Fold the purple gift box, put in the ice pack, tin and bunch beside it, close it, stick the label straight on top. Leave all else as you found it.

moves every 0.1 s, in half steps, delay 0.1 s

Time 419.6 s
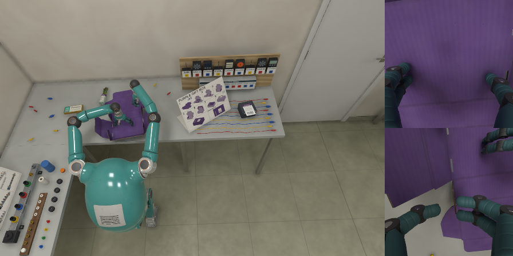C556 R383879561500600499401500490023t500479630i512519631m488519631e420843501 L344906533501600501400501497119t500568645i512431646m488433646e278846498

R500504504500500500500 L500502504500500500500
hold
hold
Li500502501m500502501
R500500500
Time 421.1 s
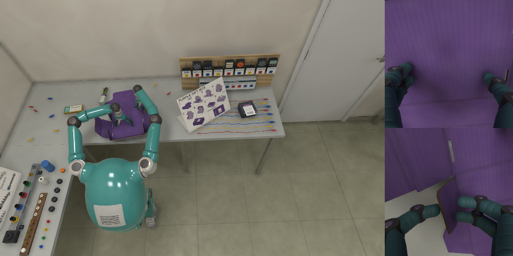C556 R383900567500600499400500498023t500479630i512520630m488519630e420854504 L344905533500600501400500497113t500565645i512434647m488436647e278846498

Lt500502500
R499502503
hold
Rt500506500i500495500m500495500
L492540496
R500502504i500495500m500495500 L492542496
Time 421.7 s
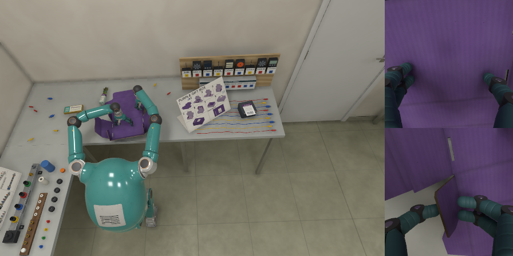C556 R383899567500600499400500498019t500482630i512518631m488518631e420854504 L344905533500600502400500497113t500565645i512434646m488436647e278846498

R498502505502500499500t500503500i500495500m500495500 L495542498
Rt500502500i500495500m500495500 L496542500
Rt500503500i500495500m500495500
R500504504t500503500i500495500m500495500 L496542501
Rt500504500i500495500m500495500
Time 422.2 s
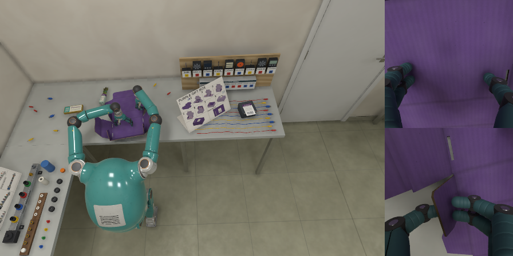C556 R383899567500600501400500497007t500487630i512511631m488511631e420854504 L344905533501600502400501497113t500565645i512434646m488436647e278846498

Rt500499499i500495500m500500499
Rt500501499i500500499m500498499
Rt500504497i500499498m500496497
Rt500508495i500497497m500493496
R500502500500500500500t500509495i500495497m500492496
